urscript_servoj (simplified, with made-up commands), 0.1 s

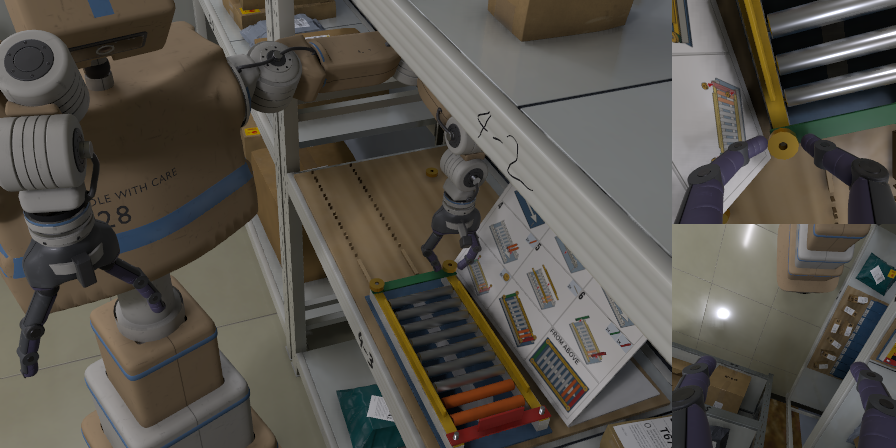R joints 150 9 -122 83 -84 59 59, 368 -179 453, 0 0 -100, 0 100 0, 126, tips 0 -74 146, 0 74 147. L joints 63 84 -82 101 -71 -7 166, 259 531 68, 0 0 -100, -50 -86 0, 31, tips 0 25 146, 0 -23 147. Torso joints 549. Base. Camera 946 -302 1046, -60 48 -64, 62 79 0
right: servoj([2.6188, 0.1608, -2.1317, 1.4488, -1.4729, 1.0380, 1.0309])
right: rq_move(0)
right: set_thumb([0.000, -0.074, 0.146])
right: set_index([0.000, 0.074, 0.147])
left: servoj([1.0927, 1.4744, -1.4370, 1.7713, -1.2329, -0.1159, 2.8894])
left: rq_move(191)
left: set_thumb([0.000, 0.025, 0.146])
left: set_index([0.000, -0.023, 0.147])
set_torso([0.549])
set_base([0.000, 0.000, 0.0000])

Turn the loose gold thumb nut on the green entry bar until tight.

left: servoj([1.0927, 1.4761, -1.4375, 1.7732, -1.2323, -0.1158, 2.8786])
left: rq_move(195)
left: set_thumb([0.000, 0.023, 0.146])
left: set_index([0.000, -0.022, 0.147])
